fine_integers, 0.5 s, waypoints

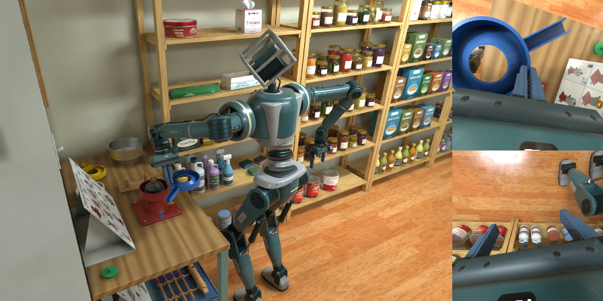R -4 -449 756, -1 0 -100, 0 100 0, 110. L 86 557 1011, -34 7 -94, 22 98 -1, 4. Base. Camera -936 1218 1751, 65 -62 -45, -69 -72 0
-393,-44907,75588,13,-31364,-56,11000,8621,55656,101116,-3070,-27710,-477,418,0,0,0

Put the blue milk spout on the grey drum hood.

-320,-44907,75627,-4,-31426,3,11000,19022,57727,100841,5988,-27283,957,27,-34,-12,0
